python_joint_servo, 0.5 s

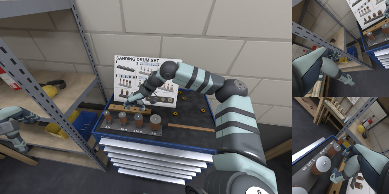R joints 106 49 90 102 61 -20 -83, 488 -125 116, -12 7 -99, 52 86 0, 30, tips 12 10 91, 13 69 92, 5 36 62, -8 34 55. L joints 169 45 60 126 73 -23 -12, 399 198 272, 1 -1 -100, -100 0 -1, 81, tips 13 10 103, 18 -89 104, 3 -89 105, -11 -90 102. Torso joints 770. Base. Camera 130 -33 549, 67 -29 -68, -39 -92 0
right.servo_j([1.847, 0.849, 1.575, 1.780, 1.066, -0.352, -1.442])
right.gripper.move(0.030)
right.move_thumb(0.012, 0.010, 0.091)
right.move_index(0.013, 0.069, 0.092)
right.move_middle(0.005, 0.036, 0.062)
right.move_ring(-0.008, 0.034, 0.055)
left.servo_j([2.942, 0.782, 1.046, 2.206, 1.277, -0.397, -0.215])
left.gripper.move(0.081)
left.move_thumb(0.013, 0.010, 0.103)
left.move_index(0.018, -0.089, 0.104)
left.move_middle(0.003, -0.089, 0.105)
left.move_ring(-0.011, -0.090, 0.102)
torso.move(0.770)
base.move(0.000, 0.000, 0.000)

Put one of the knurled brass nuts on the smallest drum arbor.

right.servo_j([1.862, 1.121, 1.506, 1.801, 1.111, -0.429, -1.754])
right.move_thumb(0.013, 0.009, 0.091)
right.move_middle(0.005, 0.036, 0.061)
right.move_ring(-0.008, 0.034, 0.056)
left.servo_j([2.943, 0.779, 1.046, 2.201, 1.278, -0.400, -0.219])
torso.move(0.769)
